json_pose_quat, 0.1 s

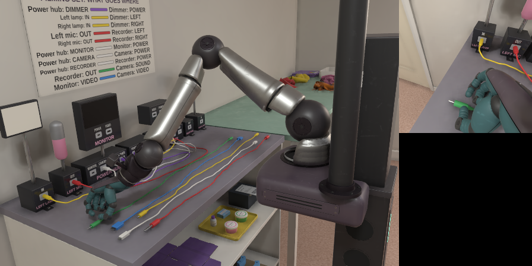R 531 361 18, 0 50 -87, 100 0 0, 9, tips 17 30 106, 18 64 108, 7 44 74, -10 40 66, -21 39 60. Base. Camera -188 905 519, 53 -80 -30, -84 -54 -5
{"arm": {"position": [0.531, 0.361, 0.018], "rotation": [0.185, -0.683, -0.683, -0.182], "gripper": 0.009, "thumb": [0.017, 0.030, 0.106], "index": [0.018, 0.064, 0.108], "middle": [0.007, 0.044, 0.074], "ring": [-0.010, 0.040, 0.066], "little": [-0.021, 0.039, 0.060]}, "base": [0.000, 0.000, 0.000]}

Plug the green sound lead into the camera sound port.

{"arm": {"position": [0.532, 0.362, 0.001], "rotation": [0.182, -0.684, -0.682, -0.182], "gripper": 0.007, "thumb": [0.017, 0.032, 0.106], "index": [0.018, 0.061, 0.108], "little": [-0.021, 0.040, 0.060]}, "base": [0.000, 0.000, -0.001]}
